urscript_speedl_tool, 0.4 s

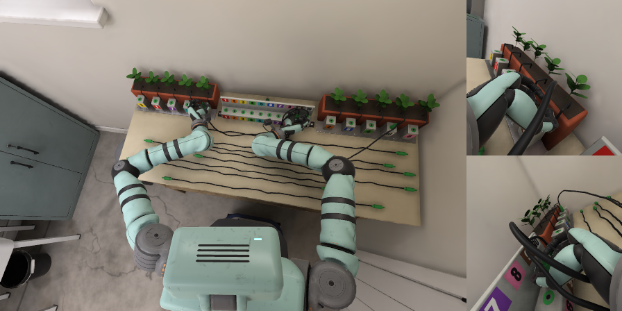R 171 864 416, 32 22 92, 95 -3 -32, 10, tips 14 24 91, 14 56 92, 6 36 62. L -215 850 482, 40 37 84, 90 -1 -43, 11, tips 14 -22 91, 14 -56 92, 5 -36 62. Base. Camera 940, -10 96 28, 99 10 0

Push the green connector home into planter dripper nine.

speedl(in_tool([-0.005, 0.001, -0.016, 0.00, 0.00, 0.00]), a=5) # right
rq_move(224) # right
set_thumb([0.000, 0.000, 0.000]) # right
set_index([0.000, 0.000, 0.000]) # right
set_middle([0.000, 0.000, 0.000]) # right
speedl(in_tool([-0.007, 0.002, -0.016, 0.00, 0.00, 0.00]), a=5) # left
rq_move(222) # left
set_thumb([0.000, 0.000, 0.000]) # left
set_index([0.000, 0.000, 0.000]) # left
set_middle([0.000, 0.000, 0.000]) # left
set_base([0.000, 0.000, 0.000])
